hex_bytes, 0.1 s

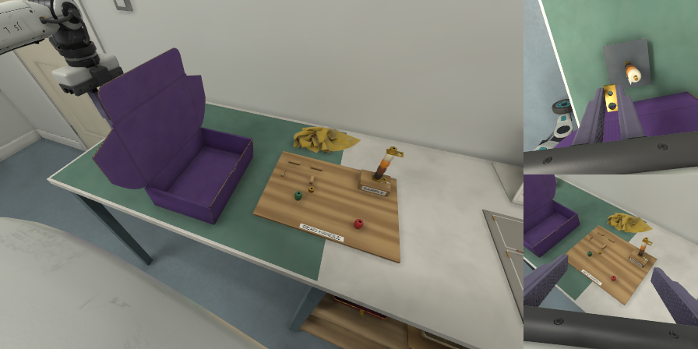R 298 128 135, -21 64 74, 98 9 19, 128. L -401 354 522, 0 100 -1, 40 1 92, 17. Base. Head 27 47. Camera 556, 0 73 68, 100 0 0

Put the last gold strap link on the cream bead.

8008008008008008000007FC8AE8468047FA782FFD800800800800800
